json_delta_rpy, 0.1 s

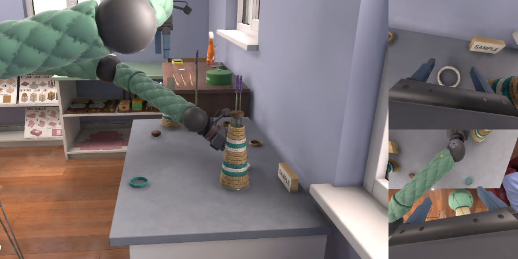R 740 -4 414, 0 0 -100, 0 -100 0, 110. L 1002 -96 63, 77 -27 -58, -33 -94 0, 85. Base. Camera 462 -1205 574, 29 90 -33, 95 -31 0

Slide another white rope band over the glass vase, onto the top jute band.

{"left": {"position": {"x": 0.0, "y": 0.9, "z": -0.4}}}
